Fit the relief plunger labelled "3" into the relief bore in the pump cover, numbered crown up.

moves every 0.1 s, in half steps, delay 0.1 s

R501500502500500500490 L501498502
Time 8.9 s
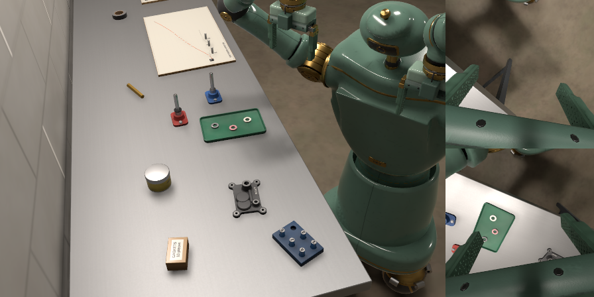C541 R533655519501600500577499436110e495640567 L599666451501600500576500435110e653641413

R501502489
R498508470498498501488
R496518443495494504500
R496528417494492505491 L500500500
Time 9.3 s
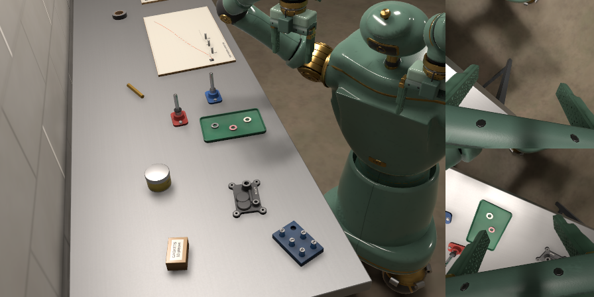C541 R533656514500600499578499437091e494640564 L599666451501600500576500435110e653641413

R495532402493492504500
R496534396493492504490
R496534396491490505500
R495534395491490505491
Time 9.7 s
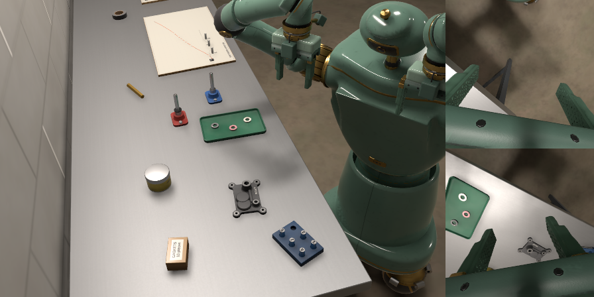C541 R532664492497600495582499442072e492642548 L599666451501600500576500435110e653641413

R495534395491490505500e506520424
R495536395491490505490
R495538395491490505500
R495538395491492505491
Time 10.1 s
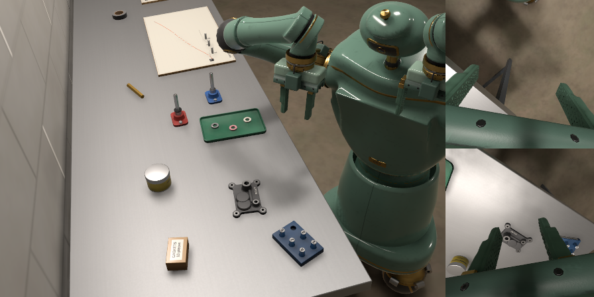C541 R531672469495599489586499448053e494646532 L599666451501600500576500435110e653641413

R495538395491492505500
R495538395490490506490
R494540397490490506500
R494542397491490505491
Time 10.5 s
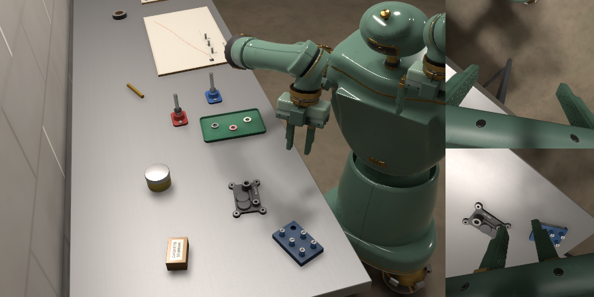C541 R530681446492598483589500454034e499650517 L599666451501600500576500435110e653641413

R494544397491490505500e531540437
R496546399491492505500
R495546407491494505500
R497544419494496502500e544520453
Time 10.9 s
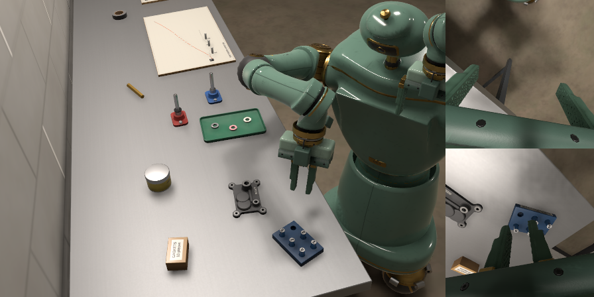C541 R529691423491597478592500460025e507657503 L599666451501600500576500435110e653641413

R497536440e540504466
R498524460e529502478
R498512479e517498489
hold
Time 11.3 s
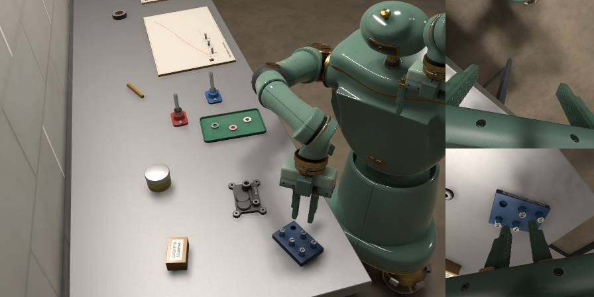C541 R528699412490597477592500461025e516660494 L599666451501600500576500435110e653641413

R498498501498500501500
hold
hold
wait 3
R501498502
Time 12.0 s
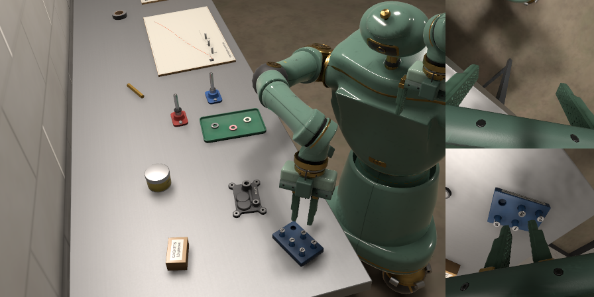C541 R528699411490597476592500461025e516659494 L599666451501600500576500435110e653641413

hold
R503498503
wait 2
R500500500
R502508496
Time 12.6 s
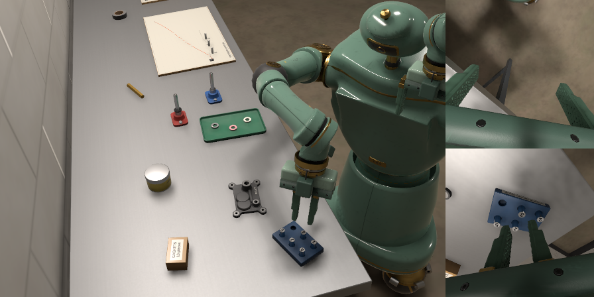C541 R528699411490597476592500461025e516659494 L599666451501600500576500435110e653641413

R504518492499498498500
R502524490
R500526494
R502528496
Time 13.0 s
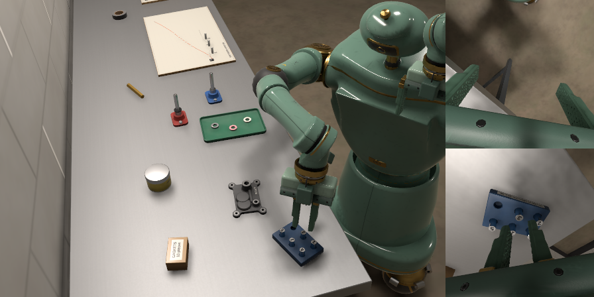C541 R528703410491597476592499462025e516662493 L599666451501600500576500435110e653641413

R502526499
R501518502
R500510503
hold
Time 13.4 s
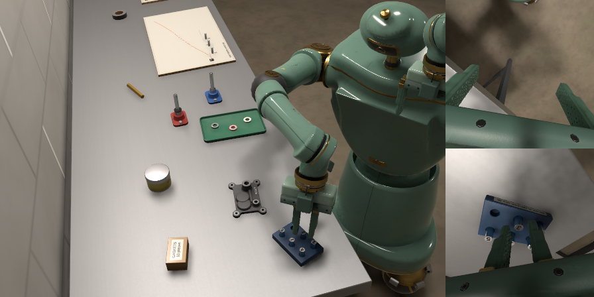C541 R528709409491597476592499462025e515665493 L599666451501600500576500435110e653641413

hold
hold
R501498502500500500476
hold
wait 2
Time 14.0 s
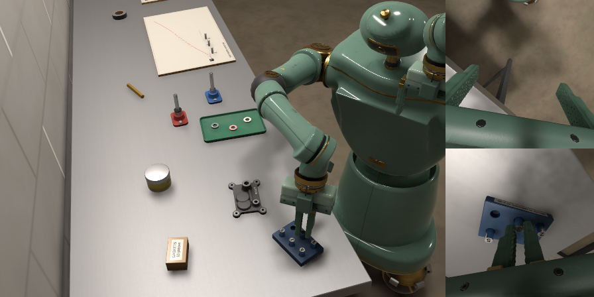C541 R528709409491597476592499462011e515665493 L599666451501600500576500435110e653641413

R500492500
R500482500
R498468504
R495452510
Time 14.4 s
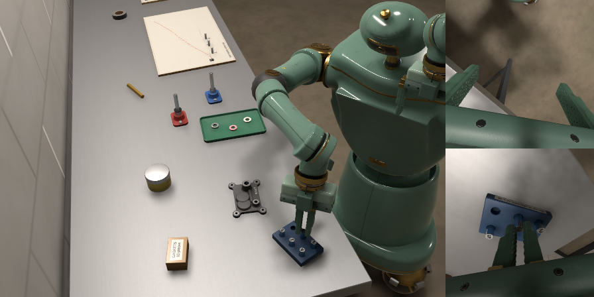C541 R528706409491597476592499462011e515664493 L599666451501600501576500435110e653641413

R482452528
R464466557
R448482575
R442492586
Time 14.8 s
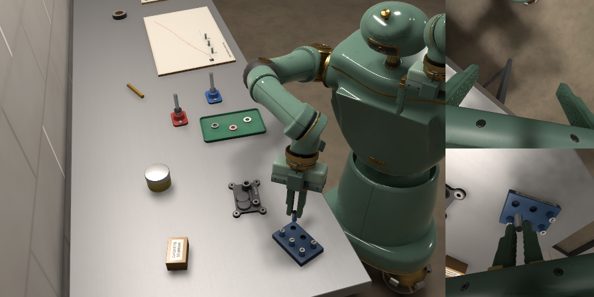C541 R522698418490596475592499462011e510658499 L599666451501600501576500435110e653641413

R441498589
R441500589
R442500586
R445500581
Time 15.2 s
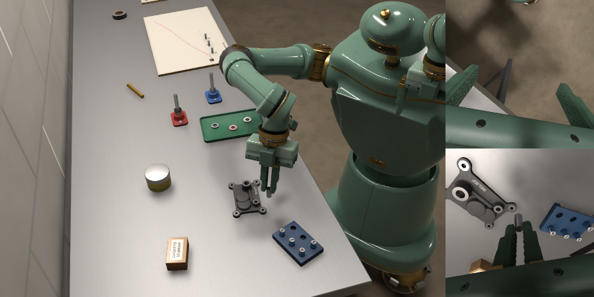C541 R509697436490596475592499462011e495658517 L599666451501600501576500435110e653641413

R452504570
R461510556
R475514539
R488516520
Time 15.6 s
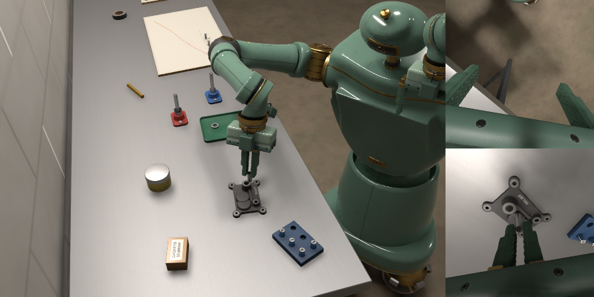C541 R499699450491596475592499462011e487659533 L599666451501600501576500435110e653641413

R496512508
R500506503
R500502500
hold
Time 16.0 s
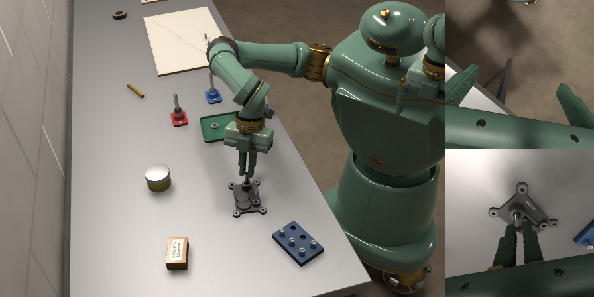C541 R498701452491597476592499462011e486661535 L599666451501600500576500435110e653641413

hold
hold
R498502501
R498504501
R498504501
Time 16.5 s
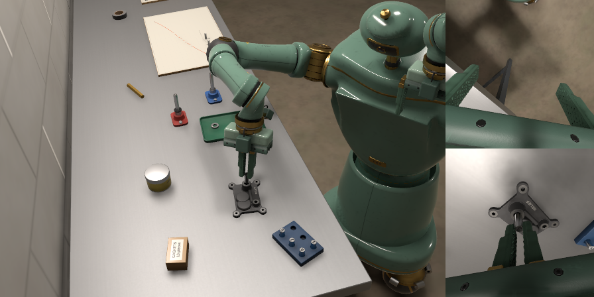C541 R497702452491596476592499462011e486661535 L599666451501600500576500435110e653641413

R498504501
R500504500
R500504500
R500504500
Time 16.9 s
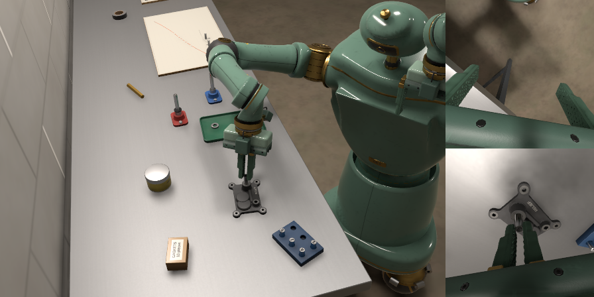C541 R497703451491596476592499462011e485662535 L599666451501600500576500435110e653641413

R501504502
hold
hold
hold
R501502502
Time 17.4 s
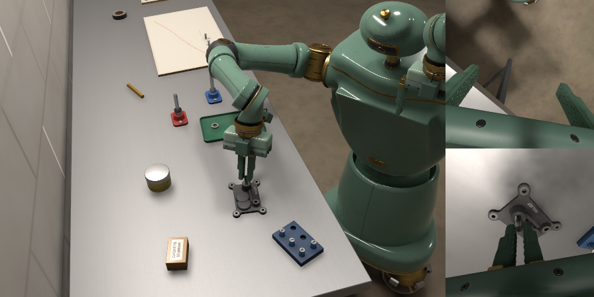C541 R497704451490596476592499462011e485662535 L599666451501600500576500435110e653641413

R501508502
R501514502
R501514502
R501512502
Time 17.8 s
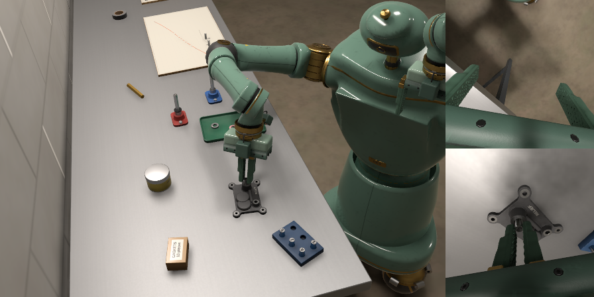C541 R497707451490596475592500462011e485663535 L599666451501600500576500435110e653641413

R501510502
hold
hold
hold
R501500502500500500519
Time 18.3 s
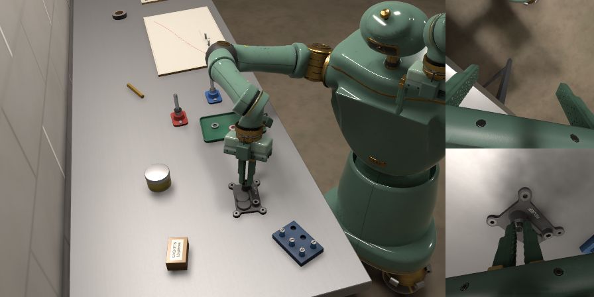C541 R497708451490596475592500462011e484664536 L599666451501600500576500435110e653641413

R501498502500500500529
R501496502
R501488502
R501472504
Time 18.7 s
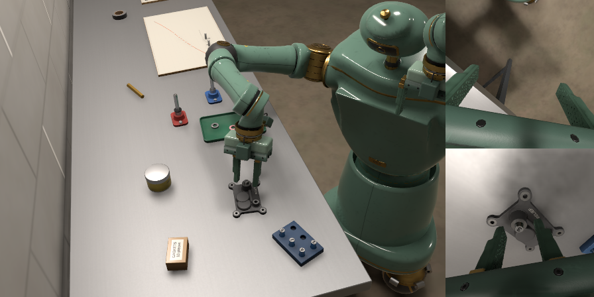C541 R497708451490596475592500462040e484664536 L599666451501600500576500435110e653641413

R504456507
R506440513
R507432518e520444514
R507444515e524434516
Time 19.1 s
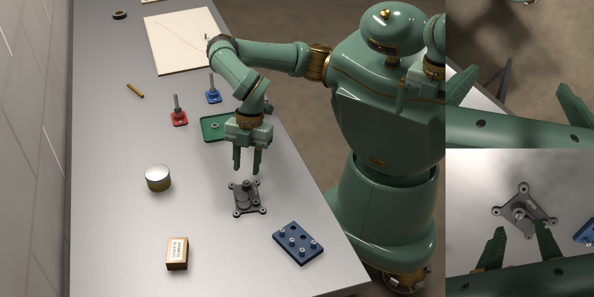C541 R498697453490596475592499462040e486660537 L599666451501600501576500435110e653641413

R506460510e524442513
R502480506e513470510
Re506490500
hold
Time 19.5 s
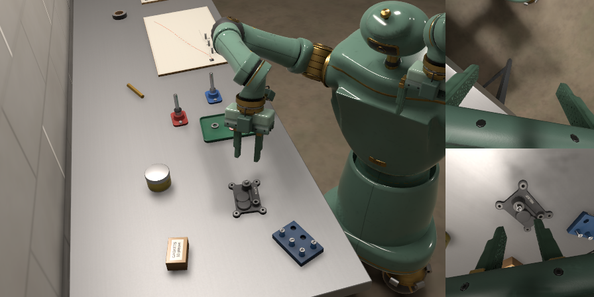C541 R499690455490596475592500462040e490648540 L599666451501600500576500435110e653641413

hold
hold
hold
hold
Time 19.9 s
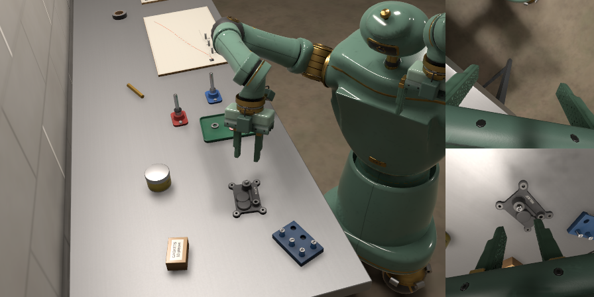C541 R499690455490596475592500462040e490648540 L599666451501600500576500435110e653641413

hold
hold
hold
hold
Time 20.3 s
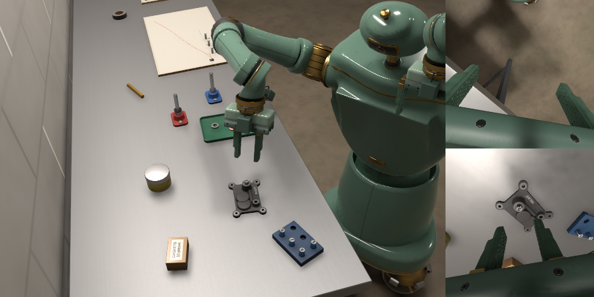C541 R499690455490596475592500462040e490648540 L599666451501600500576500435110e653641413

done
